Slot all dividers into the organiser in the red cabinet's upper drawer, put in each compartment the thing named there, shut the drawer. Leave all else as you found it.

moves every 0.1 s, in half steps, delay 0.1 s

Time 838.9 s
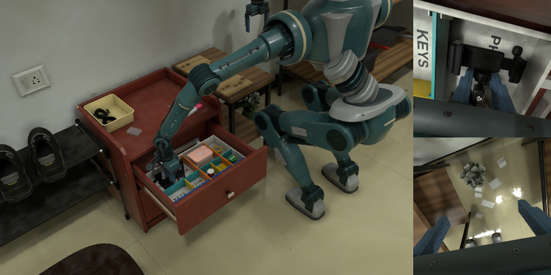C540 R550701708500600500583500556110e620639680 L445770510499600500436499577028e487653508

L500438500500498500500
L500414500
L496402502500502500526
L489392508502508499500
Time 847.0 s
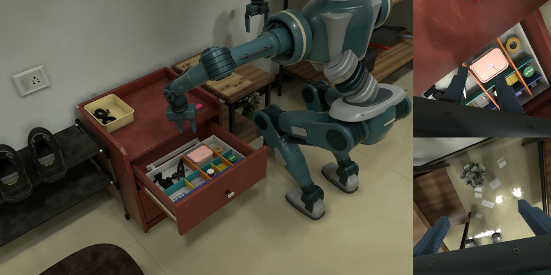C540 R550701708500600500583500556110e620639680 L465729543514598516598489481045e500631490

L483460591521556500500
L484464588522554502500
L485472578520548503500
L490498553513532502500
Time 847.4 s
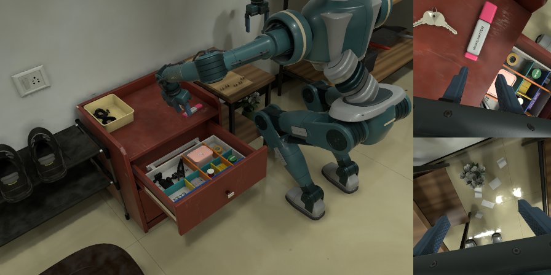C540 R550701708500600500583500556110e620639680 L462721562521595523581496442045e494636496

L494522528507516501500
L498522510
L499508503501502502500
hold
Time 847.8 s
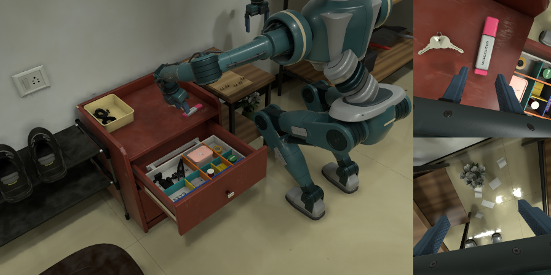C540 R550701708500600500583500556110e620639680 L461723567523594525574500433045e490640501

hold
L506516506
L511534512
L512540514
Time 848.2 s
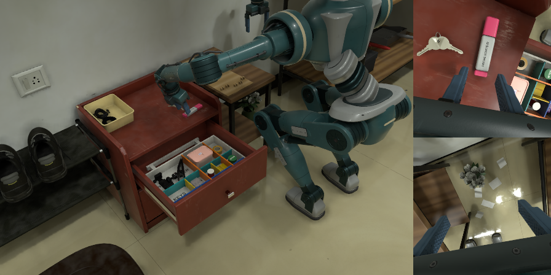C540 R550701708500600500583500556110e620639680 L461726568523594525574500432045e490640501

L509532509500498500471
L505518504
hold
hold
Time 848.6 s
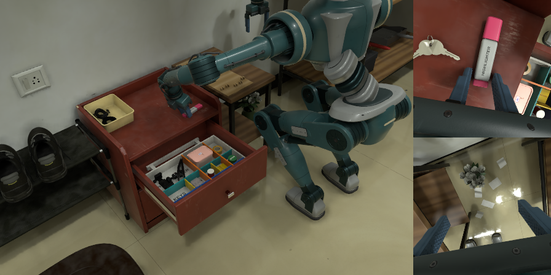C540 R550701708500600500583500556110e620639680 L463731570523594525574500433029e489642504

hold
hold
L500494500
L500472500
L501450493
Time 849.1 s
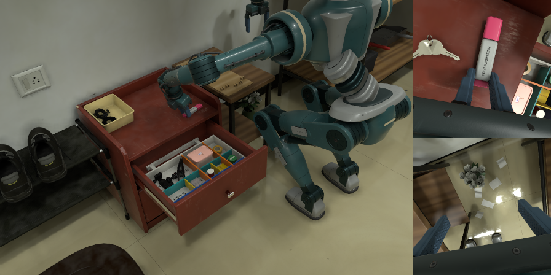C540 R550701708500600500583500556110e620639680 L463731570523594525574500433024e489642504

L499454455496502502500
L498474415492504506500
L497498388489506508500e538468452
L497516375487506509500
